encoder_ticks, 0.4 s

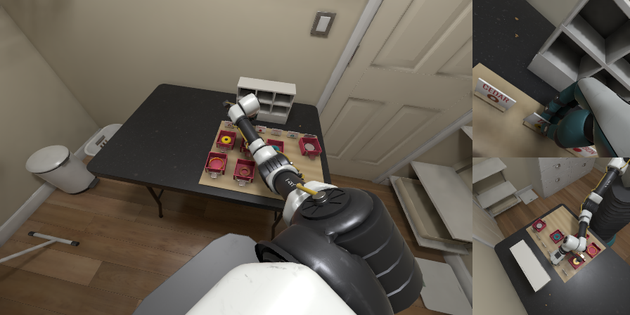R joints 36 29 62 1 -67 40, 564 -556 788, 0 0 -100, 64 -77 0, 0, tips 15 41 124, 24 54 125, 7 54 126, -10 40 59, -21 40 53. Torso joints 295. Base. Head -40 49. Camera 87 -55 1387, 44 -42 -79, -64 -77 5
2460,2381,2749,2063,1285,2508,0,15,41,124,24,54,125,7,54,126,-10,40,59,-21,40,53,295,0,0,2048,1593,2605

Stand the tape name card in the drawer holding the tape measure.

2424,2375,2907,2057,1159,2530,0,16,51,121,23,50,124,6,49,123,-11,42,57,-21,41,51,295,0,0,2048,1593,2605
